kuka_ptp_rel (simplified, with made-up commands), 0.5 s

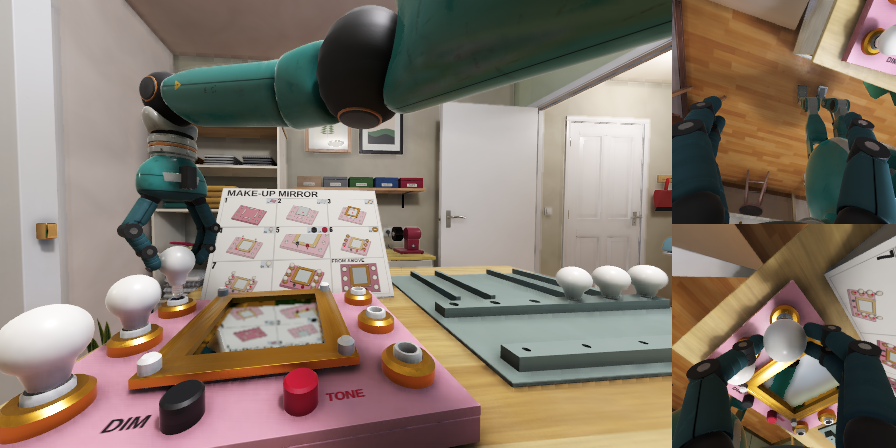R joints 119 12 -68 39 -92 97 -80, 588 83 117, 1 0 -100, 67 -74 0, 40, tips 0 -29 145, 12 28 147, -12 29 146. L joints 27 120 21 127 -52 90 -40, 320 301 218, 0 0 -100, 0 -100 0, 126, tips 0 75 145, 12 -74 147, -12 -74 147. Torso joints 416. Base. Head -20 2. Camera 186 -31 177, 94 -34 -3, -34 -94 0

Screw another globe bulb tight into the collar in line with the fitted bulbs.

R: PTP_REL {A1 -1.06, A2 -0.02, A3 -0.39, A4 0.69, A5 -0.36, A6 -0.94, A7 0.36}
R: GRIP(25.6)
